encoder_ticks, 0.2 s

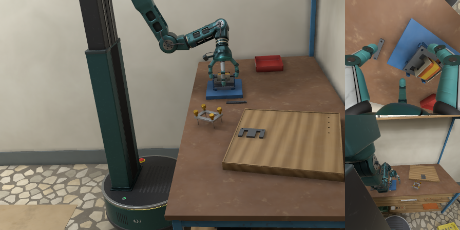R joints -6 17 92 -42 -107 -100, 477 -28 104, 1 0 -100, -5 100 0, 122, tips 0 -70 152, 60 35 152, -60 35 152. Torso joints 721. Base. Camera 622 -1857 774, -20 88 -42, 98 18 -10
1976,2247,3095,1567,835,908,122,0,-70,152,60,35,152,-60,35,152,721,0,0,2048

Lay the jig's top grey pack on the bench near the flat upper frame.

1972,2245,3097,1568,829,910,122,0,-69,152,61,35,152,-60,34,152,721,0,0,2048
